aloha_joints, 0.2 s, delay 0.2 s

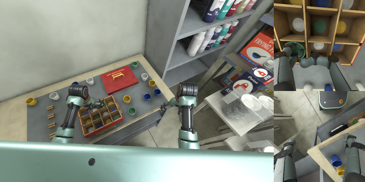R joints -1 -5 112 -6 -111 -92, 401 -216 971, 0 0 -100, 0 100 0, 126, tips 0 -75 146, 12 74 147, -12 74 147. L joints -3 15 103 13 -99 -57, 405 317 920, 1 3 -100, -50 86 2, 17, tips 0 -25 98, 12 -69 147, -12 -51 147. Torso joints 892. Base. Camera 121 3 1639, 52 2 -85, 4 -100 0
[-0.048, 0.260, 1.794, 0.230, -1.728, -0.991, 0.14, 0.000, -0.025, 0.098, 0.012, -0.069, 0.147, -0.012, -0.051, 0.147, -0.017, -0.092, 1.954, -0.097, -1.935, -1.607, 1.00, 0.000, -0.075, 0.146, 0.012, 0.074, 0.147, -0.012, 0.074, 0.147, 0.892, 0.000, 0.000, 0.000]

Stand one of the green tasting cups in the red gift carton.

[-0.048, 0.261, 1.796, 0.232, -1.728, -0.990, 0.19, 0.000, -0.025, 0.097, 0.012, -0.067, 0.146, -0.012, -0.067, 0.144, -0.017, -0.092, 1.954, -0.097, -1.935, -1.607, 1.00, 0.000, -0.075, 0.146, 0.012, 0.074, 0.147, -0.012, 0.074, 0.147, 0.892, 0.000, 0.000, 0.000]
